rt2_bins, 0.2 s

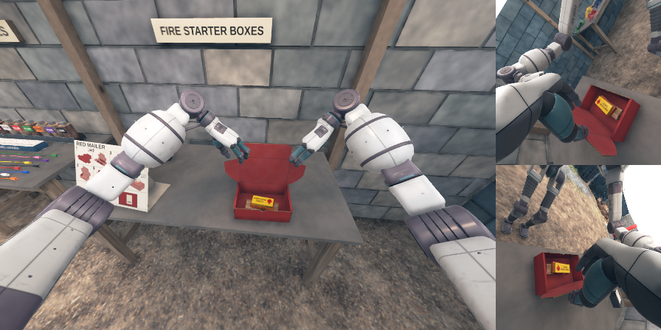R 779 -160 1046, 25 28 -93, -74 67 1, 50, tips 21 23 154, 30 93 154, 6 93 155. L 754 118 1055, 26 -22 -94, 43 90 -9, 50, tips 21 -23 154, 30 -93 155, 6 -93 154. Base. Camera 201 8 1456, 78 7 -62, 10 -100 0

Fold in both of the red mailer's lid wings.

0 128 128 128 128 128 128 147 128 128 128 128 128 128 128 128 128 134 138 137 134 116 86 149 128 128 128 128 128 128 128 128 128 128 128 128
